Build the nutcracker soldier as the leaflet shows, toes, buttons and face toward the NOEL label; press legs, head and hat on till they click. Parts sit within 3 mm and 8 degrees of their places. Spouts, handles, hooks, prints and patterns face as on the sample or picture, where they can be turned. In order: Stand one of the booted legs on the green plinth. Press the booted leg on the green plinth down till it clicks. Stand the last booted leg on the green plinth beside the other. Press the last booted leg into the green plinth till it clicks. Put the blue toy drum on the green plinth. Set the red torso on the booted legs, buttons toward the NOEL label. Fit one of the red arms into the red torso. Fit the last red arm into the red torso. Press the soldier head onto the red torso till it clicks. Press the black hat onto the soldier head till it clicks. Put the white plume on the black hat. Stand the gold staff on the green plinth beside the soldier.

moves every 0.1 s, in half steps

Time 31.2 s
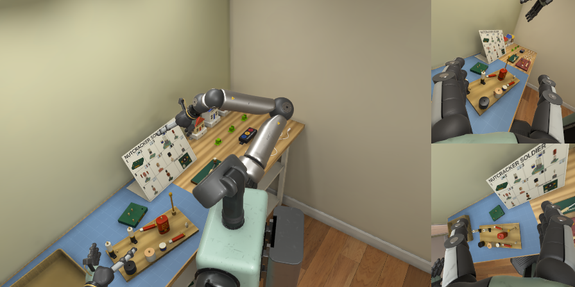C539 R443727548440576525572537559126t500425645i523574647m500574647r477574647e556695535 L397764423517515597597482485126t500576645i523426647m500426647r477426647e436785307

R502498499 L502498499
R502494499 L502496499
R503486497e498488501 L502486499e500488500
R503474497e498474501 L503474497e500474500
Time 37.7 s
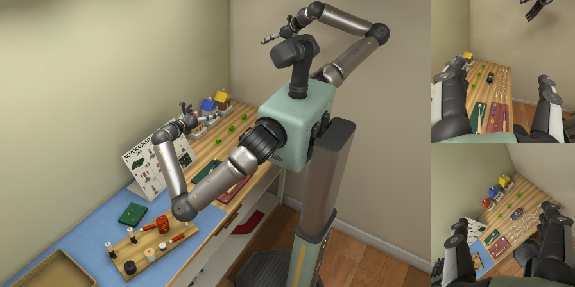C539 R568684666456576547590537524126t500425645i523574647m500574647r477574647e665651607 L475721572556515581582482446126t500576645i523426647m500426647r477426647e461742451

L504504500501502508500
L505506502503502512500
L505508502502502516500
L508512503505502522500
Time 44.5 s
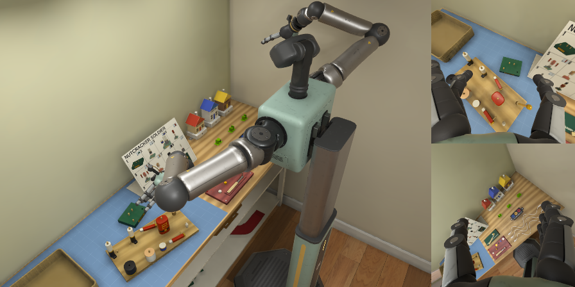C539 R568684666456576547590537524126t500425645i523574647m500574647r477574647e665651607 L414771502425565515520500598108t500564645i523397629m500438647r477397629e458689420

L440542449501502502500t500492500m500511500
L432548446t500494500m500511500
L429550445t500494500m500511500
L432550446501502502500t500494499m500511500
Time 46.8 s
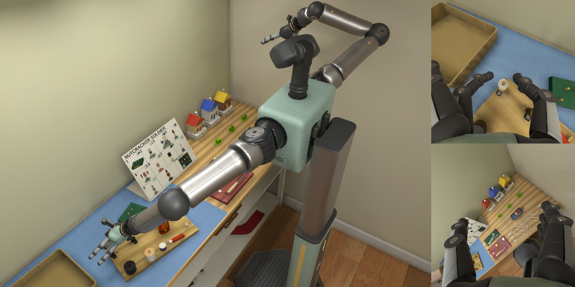C539 R568684666456576547590537524126t500425645i523574647m500574647r477574647e665651607 L369806466425564516521500598034t500527645i523397629m500475646r477397629e458700420

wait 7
L504496498
hold
hold
hold
L507516501
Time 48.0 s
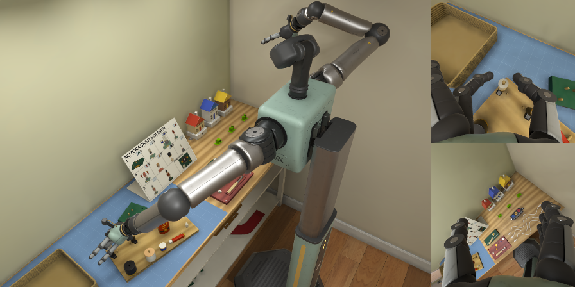C539 R568684666456576547590537524126t500425645i523574647m500574647r477574647e665651607 L369806466425564516521500598034t500527645i523397629m500475646r477397629e459700420

L510532502
L510540502
L504540500
L504536498
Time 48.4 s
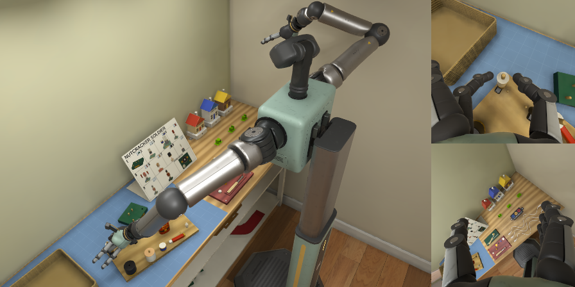C539 R568684666456576547590537524126t500425645i523574647m500574647r477574647e665651607 L370816467425564516521500598034t500527645i523397629m500475646r477397629e456704424

L504528498
L504514498
hold
hold
Lt500499500m500501500
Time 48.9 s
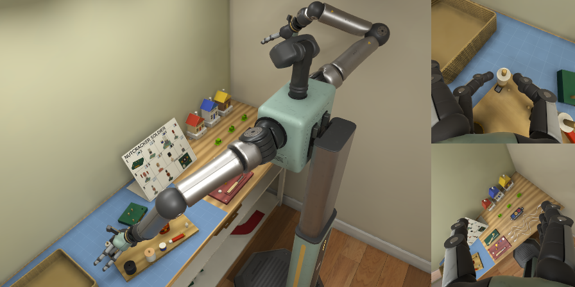C539 R568684666456576547590537524126t500425645i523574647m500574647r477574647e665651607 L370819467425564516521500598034t500527645i523397629m500475646r477397629e455707427

Lt500495500m500504500
hold
Lt500495500m500504500
Lt500495500m500504500
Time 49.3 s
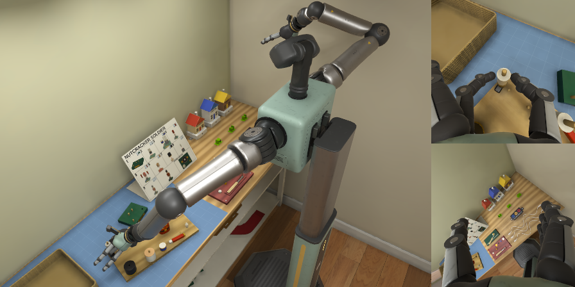C539 R568684666456576547590537524126t500425645i523574647m500574647r477574647e665651607 L370819467425564516521500598026t500523645i523397629m500479646r477397629e455707427

Lt500496500m500504500
Lt500496500m500504500
Lt500496500m500504500
Lt500494498i500501501m500509497r500501501
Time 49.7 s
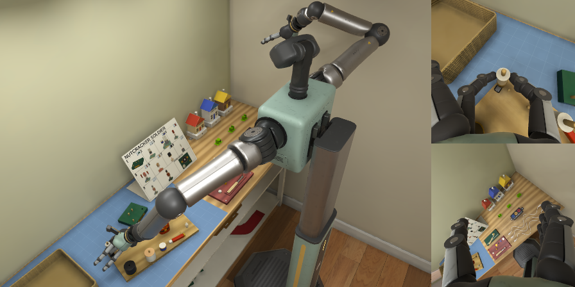C539 R568684666456576547590537524126t500425645i523574647m500574647r477574647e665651607 L370818467425564516521500598020t500519645i523397629m500481647r477397629e455707427

Lt500483492i500505504m500527487r500505504
Lt500473486i500506505m500540475r500506505
Lt500471484i500506505m500542472r500506505
Lt500471484i500506505m500543472r500506505
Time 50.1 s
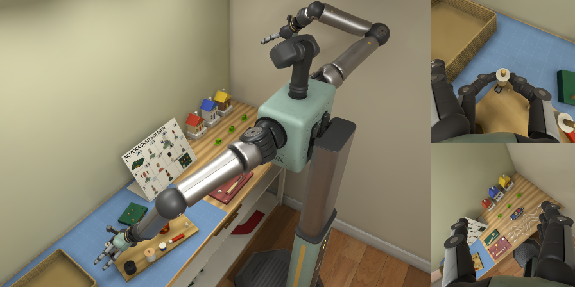C539 R568684666456576547590537524126t500425645i523574647m500574647r477574647e665651607 L370818467425564516521500598016t500517644i523403634m500483646r477403634e455707427

Li500506505r500506505
Lt500472485i500507505r500507505
Li500507504r500507504
Li500507504r500507504
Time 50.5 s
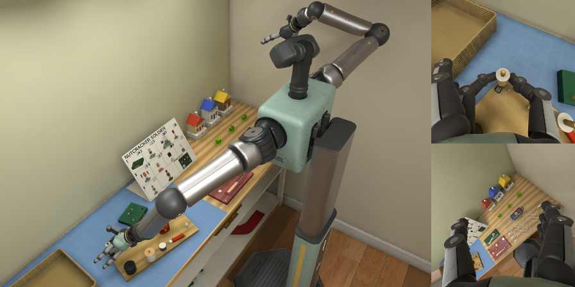C539 R568684666456576547590537524126t500425645i523574647m500574647r477574647e665651607 L370818467425564516521500598015t500517644i523412640m500483646r477412640e455707427

L502496499i500507504r500507504
L502482499i500507504r500507504
L502466506i500507504r500507504
L504464531500496500500
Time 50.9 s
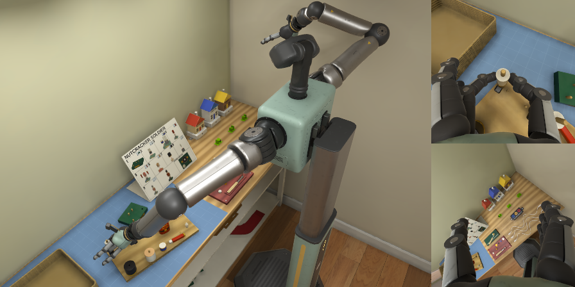C539 R568684666456576547590537524126t500425645i523574647m500574647r477574647e665651607 L370814468425564515520500598015t500517644i523419644m500483646r477419644e456705425

L506470562500488500500
L509478589500484500500
L511484604499480498500
L510486608499480498500
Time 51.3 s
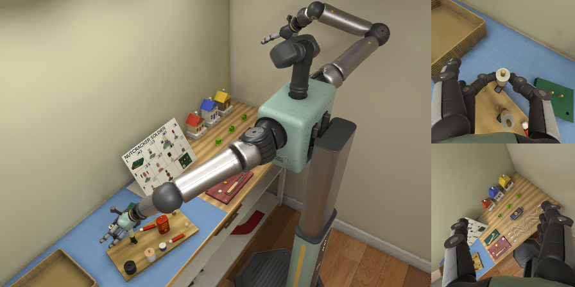C539 R568684666456576548590537524126t500425645i523574647m500574647r477574647e665651607 L372810487424564506508500600015t500517644i523421645m500483646r477421645e452705431

L512484608497480499500
L512486603497478499500
L512488601500480500500
L511494589500482500500
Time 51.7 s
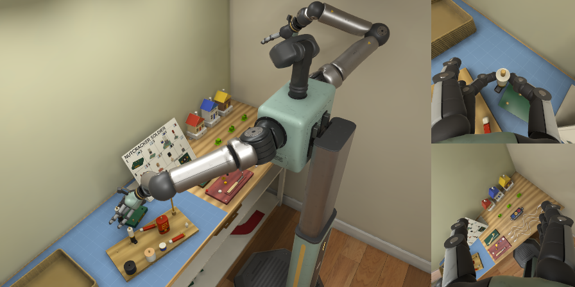C539 R568684666456576547590537524126t500425645i523574647m500574647r477574647e665651607 L374807509424564495494501600015t500517644i523421645m500483646r477421645e446710449

L509498574499484498500
L508498555499488498500
L506498534
L504500514500498500500
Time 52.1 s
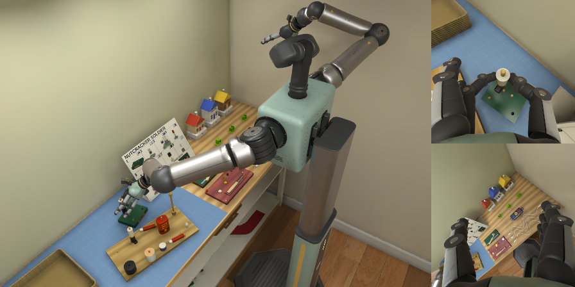C539 R568684667456576547590537524126t500425645i523574647m500574647r477574647e665651607 L375807520425565489487501599015t500517644i523421645m500483646r477421645e444716462

hold
L501498497
hold
hold
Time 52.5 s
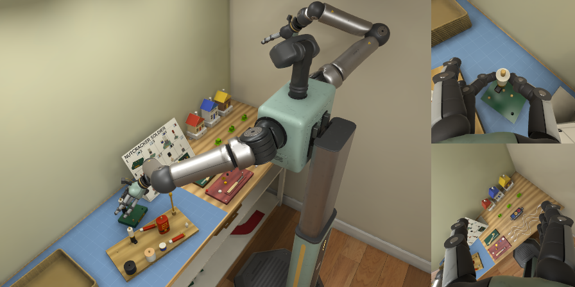C539 R568684666456576547590537524126t500425645i523574647m500574647r477574647e666652607 L375807520425565489487501599015t500517644i523421645m500483646r477421645e444716462

hold
L511510506498500501500
L518522512499498503500
L517522510499498503500
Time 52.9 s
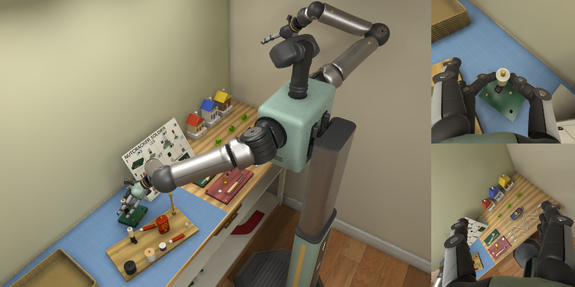C539 R568684666456576547590537524126t500425645i523574647m500574647r477574647e665651607 L377810522424564488486502599015t500517644i523421645m500483646r477421645e445718465

L511516506
L505514502
L502512499
L501510497
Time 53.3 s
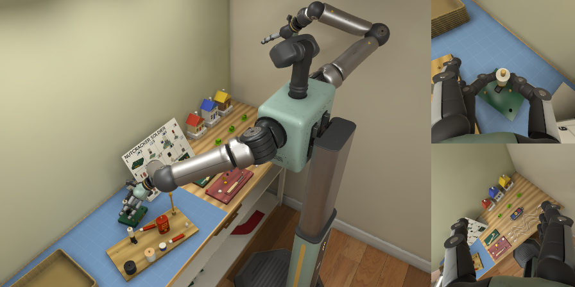C539 R568684666456576547590537524126t500425645i523574647m500574647r477574647e665652607 L378814523424564488486502599015t500517644i523421645m500483646r477421645e445720467

L501508497
L501504497
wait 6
L501498497
hold
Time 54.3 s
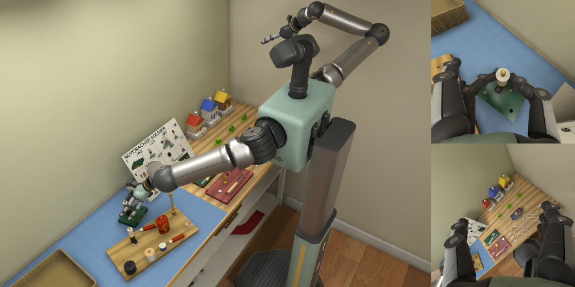C539 R568684666456576547590537524126t500425645i523574647m500574647r477574647e665652607 L378815523424564488486502599015t500517644i523421645m500483646r477421645e446720467

hold
L501504497t500477489i500501500m500537479r500501500
L501510497t500484494m500526488
L501508497t500495498i500499500m500510497r500499500
Lt500500499i500499500m500501500r500499500
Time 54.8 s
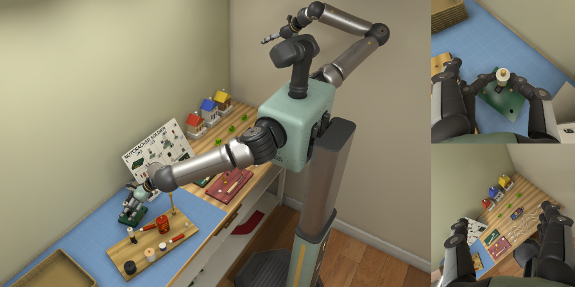C539 R568684666456576547590537524126t500425645i523574647m500574647r477574647e665652607 L378816523424564488486502599017t500517644i523421645m500483646r477421645e446721468

Lt500500499m500500499
Lt500500499m500500499
Lm500500499
Lt500502500m500498500
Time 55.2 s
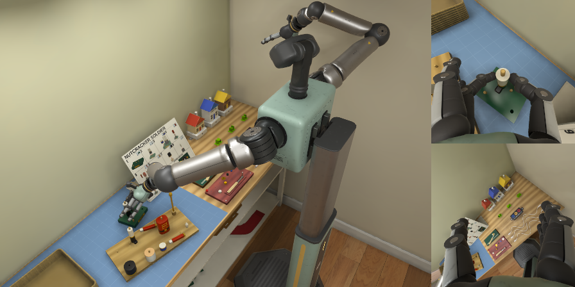C539 R568684666456576547590537524126t500425645i523574647m500574647r477574647e665652607 L378816522424564488486502599021t500519644i523421645m500481646r477421645e446721468

Lt500504500m500497500
Lm500497500
Li500494496r500494496
L502496499t500502501i500488493r500488493
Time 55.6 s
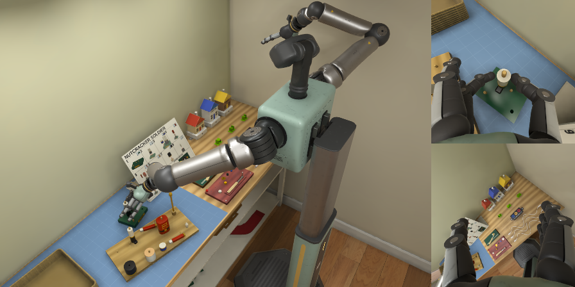C539 R568684666456576547590537524126t500425645i523574647m500574647r477574647e665652607 L378816522424564488486502599027t500522644i523420644m500478646r477420644e446721468

L502482499t500502501i500483489m500499501r500483489e500498489
L504466498t500502501i500485490r500485490
L505462496i500489491r500489491
L504466498i500493494r500493494
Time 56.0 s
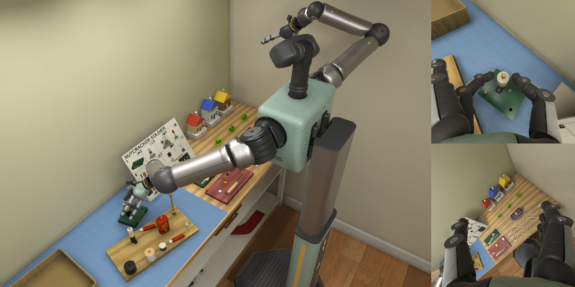C539 R568684666456576547590537524126t500425645i523574647m500574647r477574647e665652607 L379811522424564488486502599030t500524645i523402633m500477647r477402633e445719465

L502480499
L500492500i500497498r500497498
Lt500501500
Lt500499500m500502500
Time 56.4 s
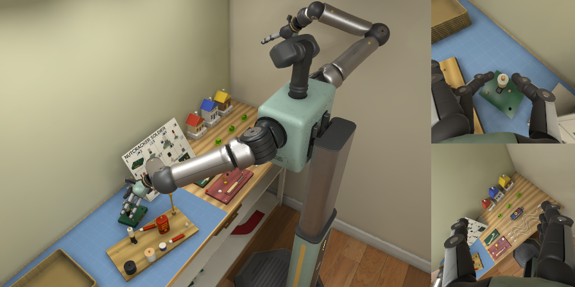C539 R568684666456576547590537524126t500425645i523574647m500574647r477574647e665651607 L379808523424564488486502599030t500525645i523397629m500477647r477397629e445718464

Lt500495500m500506500
Lt500492500m500509500
Lt500490501m500506500
Lt500496500m500506499
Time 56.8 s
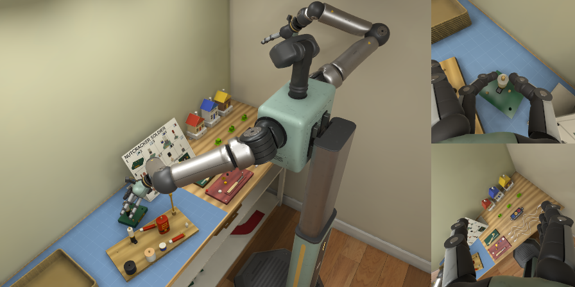C539 R568684666456576547590537524126t500425645i523574647m500574647r477574647e665652607 L379808522424564488486502599017t500518645i523397629m500484647r477397629e445718464

Lt500495500m500505500
Lt500498499m500505499
Lt500494498i500503502m500509497r500503502
L502500499t500499500i500501500m500501500r500501500
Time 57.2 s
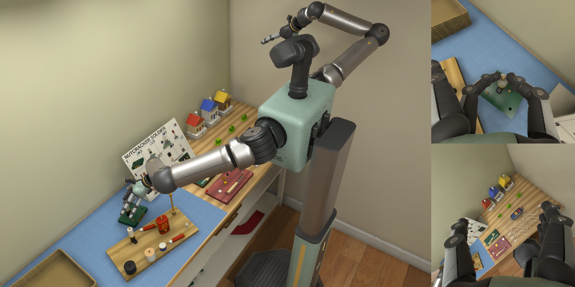C539 R568684666456576547590537524126t500425645i523574647m500574647r477574647e665652607 L379808522424564488486502599006t500514644i523398630m500490646r477398630e445718464

L502506499t500498499i500500499m500503499r500500499
L501512497t500495498i500504503m500507497r500504503
L503516497t500497499m500504498
L503518497
